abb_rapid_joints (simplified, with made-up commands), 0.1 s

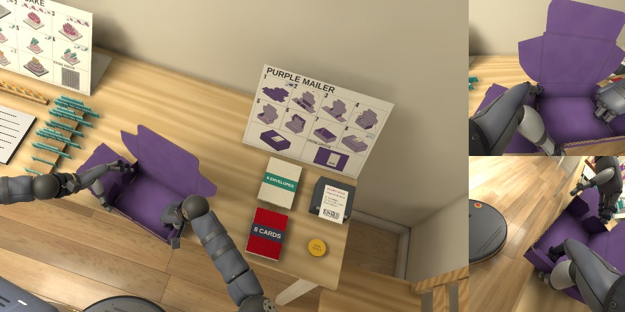R joints 38 33 -60 96 61 -72 -36, 449 -103 19, -2 -25 -97, 8 96 -25, 9, tips 15 34 124, 23 57 124, 6 58 124, -10 42 58, -22 41 52. L joints 42 54 -78 107 26 -19 90, 489 99 79, -2 -69 -72, -100 5 -3, 96, tips 15 22 118, 21 -115 120, 5 -117 119, -13 -117 115, -28 -113 96. Torso joints 784. Base. Camera 130 -278 1265, 44 6 -89, 31 -95 9
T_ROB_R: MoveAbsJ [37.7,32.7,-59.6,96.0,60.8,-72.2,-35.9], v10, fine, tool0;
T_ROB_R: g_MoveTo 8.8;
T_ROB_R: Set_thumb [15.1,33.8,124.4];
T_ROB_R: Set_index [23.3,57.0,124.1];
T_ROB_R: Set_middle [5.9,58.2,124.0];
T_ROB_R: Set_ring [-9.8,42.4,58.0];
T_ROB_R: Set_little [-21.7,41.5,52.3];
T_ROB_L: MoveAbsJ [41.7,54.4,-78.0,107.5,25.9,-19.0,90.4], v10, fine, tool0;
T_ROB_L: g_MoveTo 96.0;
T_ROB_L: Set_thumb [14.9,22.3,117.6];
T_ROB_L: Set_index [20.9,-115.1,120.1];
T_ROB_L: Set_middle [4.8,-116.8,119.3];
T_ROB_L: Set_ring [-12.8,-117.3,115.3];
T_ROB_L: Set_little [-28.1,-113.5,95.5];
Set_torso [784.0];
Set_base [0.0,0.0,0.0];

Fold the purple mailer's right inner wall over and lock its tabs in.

T_ROB_R: MoveAbsJ [37.7,32.5,-59.7,95.8,60.7,-72.2,-36.0], v20, fine, tool0;
T_ROB_R: g_MoveTo 10.2;
T_ROB_R: Set_thumb [15.1,32.2,124.4];
T_ROB_R: Set_index [23.3,57.8,124.2];
T_ROB_R: Set_middle [5.7,58.8,123.8];
T_ROB_R: Set_ring [-9.8,42.0,58.5];
T_ROB_R: Set_little [-21.4,41.6,52.2];
T_ROB_L: MoveAbsJ [33.8,52.6,-71.7,106.1,17.5,-16.7,92.3], v400, fine, tool0;
T_ROB_L: g_MoveTo 95.8;
T_ROB_L: Set_thumb [14.8,22.4,117.6];
T_ROB_L: Set_index [20.9,-117.6,118.1];
T_ROB_L: Set_middle [4.2,-115.6,119.9];
T_ROB_L: Set_ring [-12.8,-115.3,116.8];
T_ROB_L: Set_little [-28.1,-112.9,96.0];
